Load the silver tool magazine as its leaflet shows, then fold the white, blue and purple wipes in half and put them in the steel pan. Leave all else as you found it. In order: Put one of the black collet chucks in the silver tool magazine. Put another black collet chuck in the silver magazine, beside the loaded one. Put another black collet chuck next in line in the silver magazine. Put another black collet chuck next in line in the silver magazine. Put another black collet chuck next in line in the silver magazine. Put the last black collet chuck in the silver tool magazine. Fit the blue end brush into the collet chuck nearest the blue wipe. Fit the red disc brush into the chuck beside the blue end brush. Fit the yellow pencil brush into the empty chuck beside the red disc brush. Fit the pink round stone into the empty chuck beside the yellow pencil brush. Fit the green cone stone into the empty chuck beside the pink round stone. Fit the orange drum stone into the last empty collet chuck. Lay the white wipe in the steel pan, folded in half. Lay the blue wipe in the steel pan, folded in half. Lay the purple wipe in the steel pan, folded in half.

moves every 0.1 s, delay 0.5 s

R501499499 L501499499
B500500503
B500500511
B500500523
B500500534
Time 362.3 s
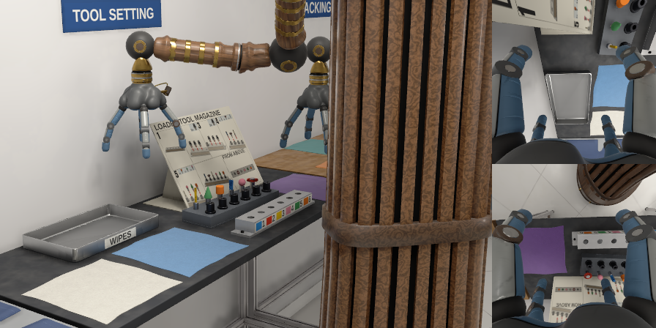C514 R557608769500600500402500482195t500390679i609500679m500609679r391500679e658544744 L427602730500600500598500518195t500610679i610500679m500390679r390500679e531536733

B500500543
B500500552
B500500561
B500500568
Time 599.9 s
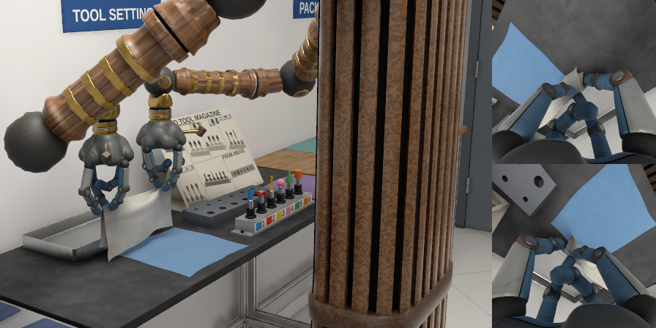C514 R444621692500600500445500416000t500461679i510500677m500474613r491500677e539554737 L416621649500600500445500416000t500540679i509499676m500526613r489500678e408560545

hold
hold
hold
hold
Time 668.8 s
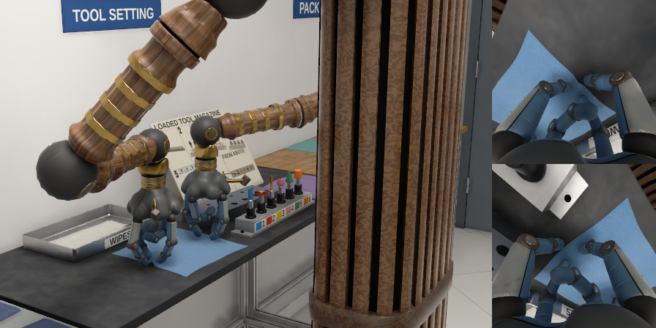C514 R473655690498600501442500418000t500460679i525500679m500474613r475500679e568566730 L443655648499600501442500418000t500540678i515500679m500526613r476500679e421574546

hold
Ri494500500
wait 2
Ri494500500
Ri494500500
hold
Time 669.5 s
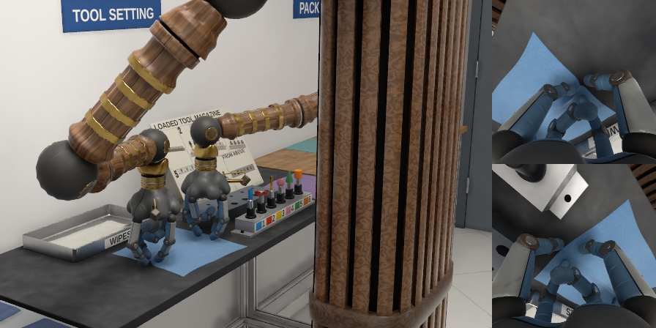C514 R473654690498600501442500418000t500460679i525500679m500474613r475500679e568566730 L443655648498600502442500418000t500540678i509500679m500526613r476500679e421574546

Ri494500500
hold
Ri494500499
Ri492500498
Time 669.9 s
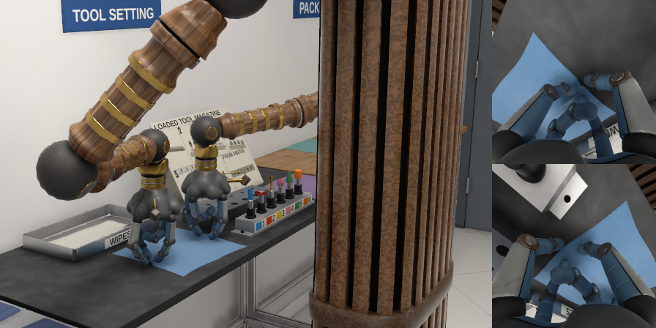C514 R473654690499600501442500418000t500460679i520500680m500474613r475500679e568566730 L443655648498600502442500418000t500540678i509500679m500526613r476500679e421574546

R499503500i492500497
Ri491500497
Ri492500497
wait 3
R500500500
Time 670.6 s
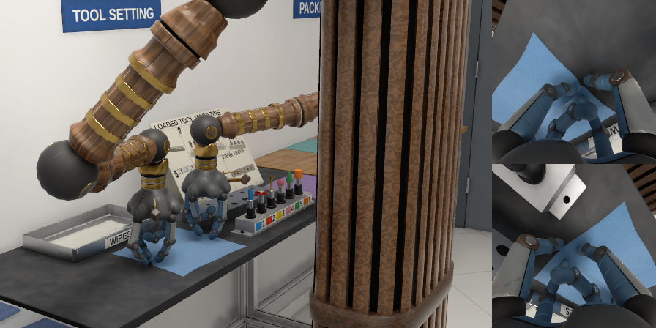C514 R473654690499600501442500418000t500460679i517500682m500474613r475500679e568566730 L443655648498600502442500418000t500540678i509500679m500526613r476500679e421574546

hold
hold
hold
hold
hold
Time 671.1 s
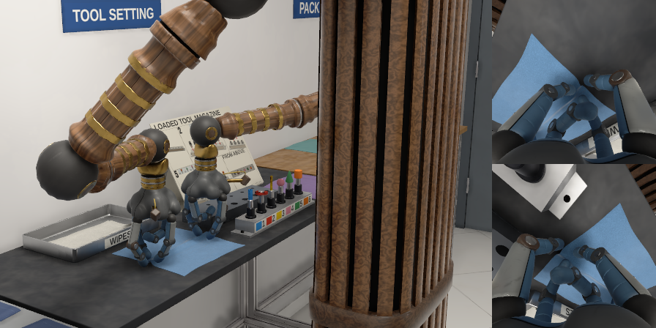C514 R473654690499600501442500418000t500460679i512500680m500474613r475500679e568566730 L443655648498600502442500418000t500540678i509500679m500526613r476500679e421574546

R500499499499500499500
L500500499499500499500
R500500499499500498500 L500500499498500498500
R500500499499500498500 L501500499499500498500
L501500499
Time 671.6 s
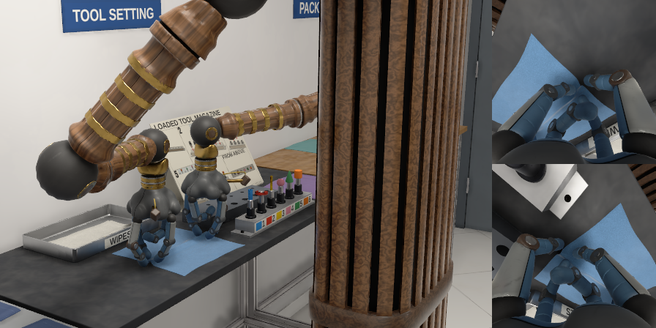C514 R473654690498600501442500418000t500460679i510500679m500474613r475500679e568566730 L443655648498600502442500418000t500540678i509500679m500526613r476500679e421574546

hold
hold
Lr507500500
hold
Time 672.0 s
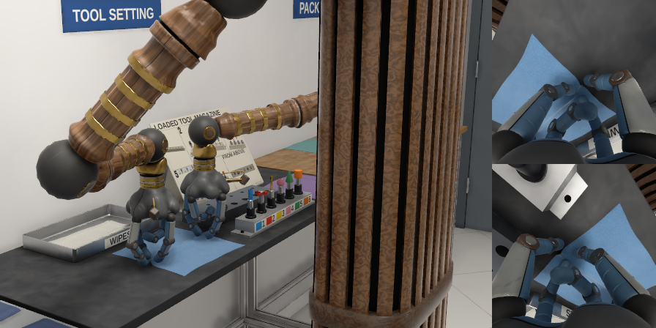C514 R473655690501600500442500418000t500460679i509500679m500474613r475500679e567566730 L443655648500600500442500418000t500540678i509500679m500526613r476500679e421573547

hold
Lr507500499
Lr507500499
Lr507500499
Lr507500499
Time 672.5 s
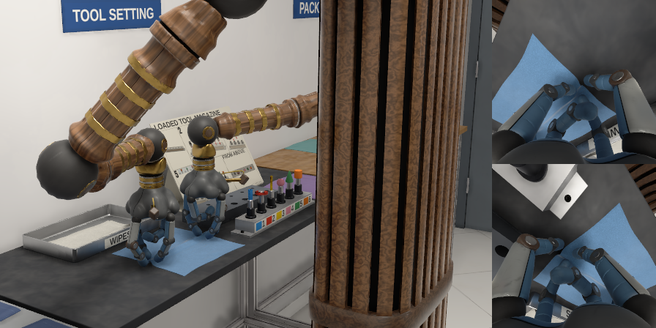C514 R473654690501600499442500418000t500460679i509500679m500474613r475500679e567566730 L443654648500600500442500418000t500540678i509500679m500526613r477500680e420573547

Lr507500499
Lr508500498
Lr509500497
Lr509500497
Lr508500497
hold
Rr506500500
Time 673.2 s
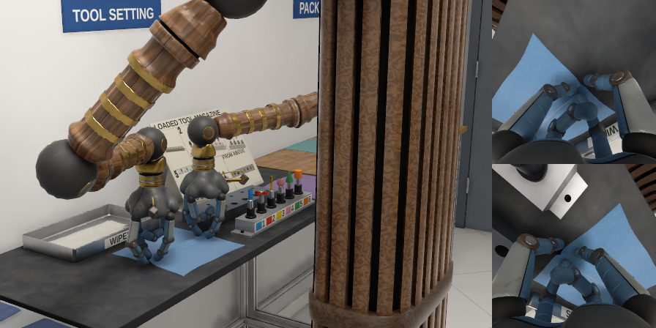C514 R473655690501600499442500418000t500460679i509500679m500474613r475500679e567566730 L443654649500600501442500418000t500539678i509500679m500526613r481500682e420573547

hold
hold
Rr506500500
Rr506499500
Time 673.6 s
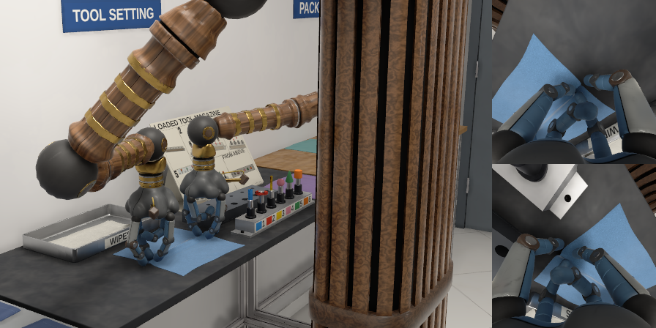C514 R473655690501600499442500418000t500460679i509500679m500474613r475500679e567566730 L443654649500600500442500418000t500539678i509500679m500526613r486500680e420573547

hold
Rr506499499
Rr506499499
Rr506499499
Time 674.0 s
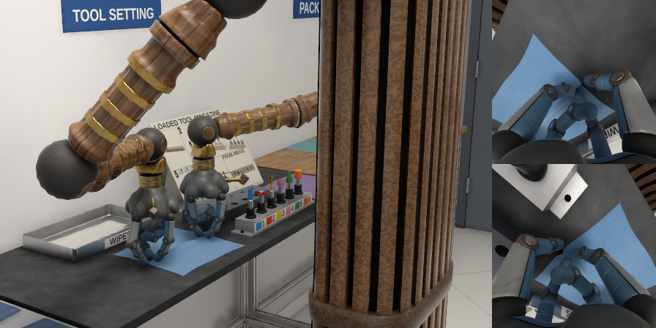C514 R473654690501600499442500418000t500460679i510500679m500474613r480501679e567566730 L443654649500600500442500418000t500539678i509500679m500526613r487500680e420573547

hold
Rr506499498
hold
hold
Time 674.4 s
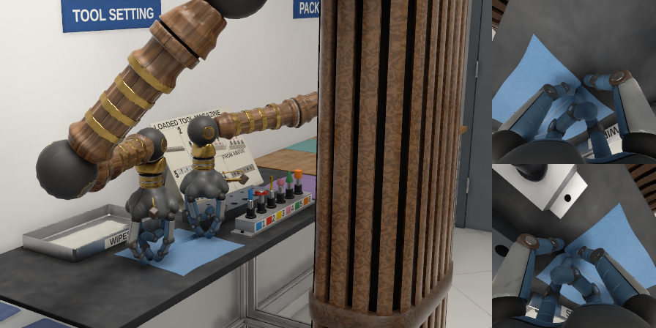C514 R473654690501600499442500418000t500460679i510500679m500474613r485501680e567566730 L443654648500600500442500418000t500539678i509500679m500526613r487500680e420573547

Rr503499498
hold
hold
hold
Rr501500500
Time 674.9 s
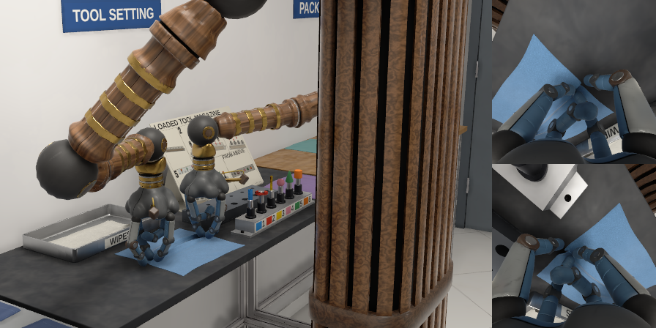C514 R473654690501600499442500418000t500460679i510500679m500474613r488500680e567566730 L443654648500600500442500418000t500539678i509500679m500526613r487500680e420573547

L502501498
hold
R501499499 Lr503500499
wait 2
Li493500495r510500494
Lr509500494
L501500499i493500495r508500494
Li493500495r508500494
Lr509500494
hold
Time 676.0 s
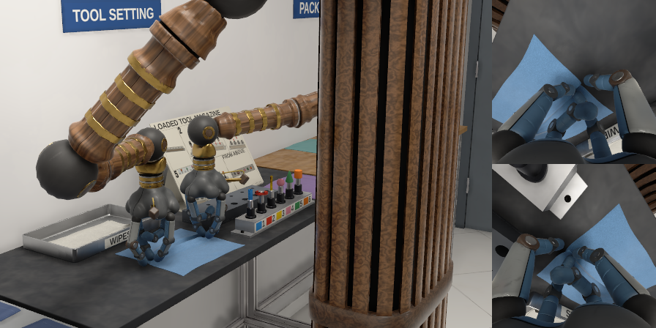C514 R473654690501600499442500418000t500460679i510500679m500474613r490501679e567566730 L443654648500600500442500418000t500539678i509500679m500526613r488500680e421573547

hold
Li493501496
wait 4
Ri498500498
Ri494500496r506499496
hold
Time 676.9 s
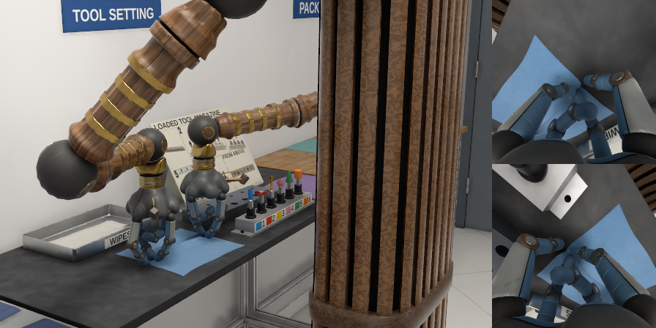C514 R473654690501600499442500418000t500460679i508500678m500474613r490500679e567566730 L443655648501600500442500418000t500539678i507500676m500526613r493500675e421573547

Ri494500496
Ri494500496r506500496
Ri494500496r506500496 Lt500499500
Ri494500496 Lt500498499
Rr506500496 Lt500499500
Lt500501501
Rr506500495
hold
Rr507500496
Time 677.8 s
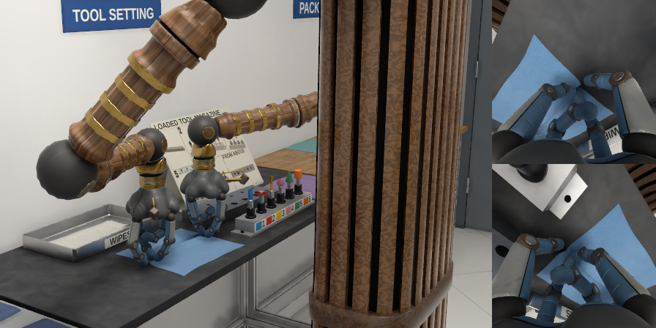C514 R473654690501600499442500418000t500460679i507500677m500474613r492500677e567566730 L443655648501600500442500418000t500540679i508500676m500526613r493501676e421573547

Rr507500496 Lt500500499
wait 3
Lt500500501
R500498499 L500499499
L500498499
hold
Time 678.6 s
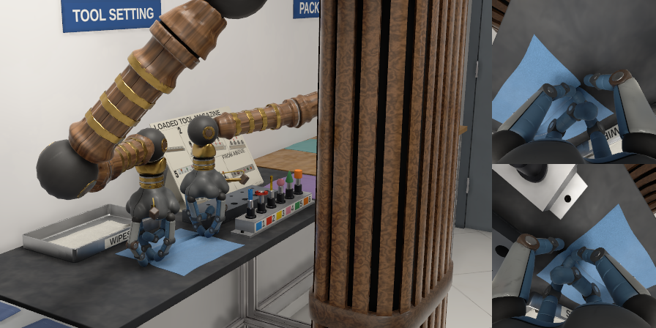C514 R473654690501600499442500418000t500460679i507500676m500474613r492500677e567566730 L443655648501600500442500418000t500540678i508500676m500526613r493501676e421573547

hold
hold
R501499499 L501499499
R501498499
L500498499
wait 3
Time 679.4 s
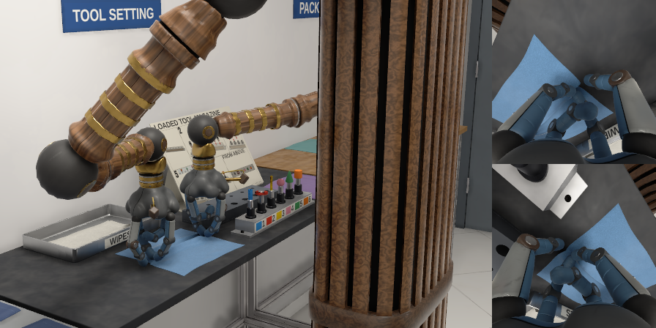C514 R473654690501600499442500418000t500460679i507500676m500474613r492500676e567566730 L443654648501600500442500418000t500540679i508500676m500526613r493501676e420573547

R500498499 L501498498
R500497499 L501497498
R501495498 L500496499
R501494498 L500495499
R501494499 L501494499
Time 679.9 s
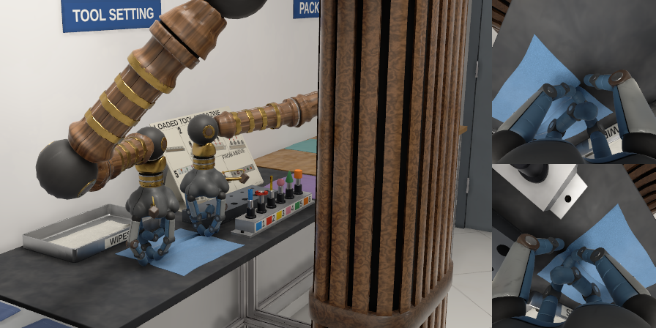C514 R473654690501600499442500418000t500460679i507500676m500474613r492500676e567566730 L443654648501600500442500418000t500540679i508500676m500526613r493501676e420573547

R500494500 L500494499
R500493500 L500493499
R500493499 L501493499
R500493499 L501493499
